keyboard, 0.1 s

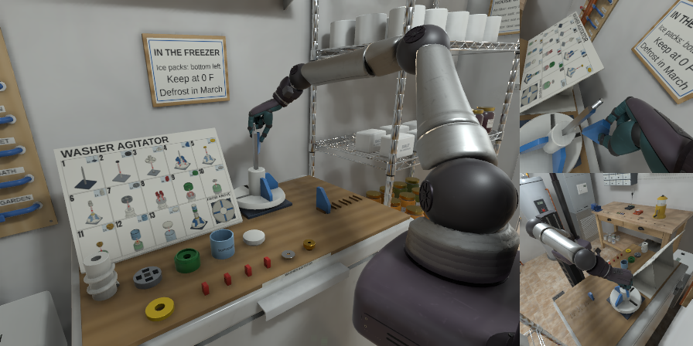R -12 204 954, -13 99 6, -97 -14 18, 0, tips 15 37 124, 16 59 125, 7 45 63, -10 43 56, -22 41 51. Base. Camera 432, -1 33 95, 100 4 0

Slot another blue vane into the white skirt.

> a8 f16 w4 q7 j1
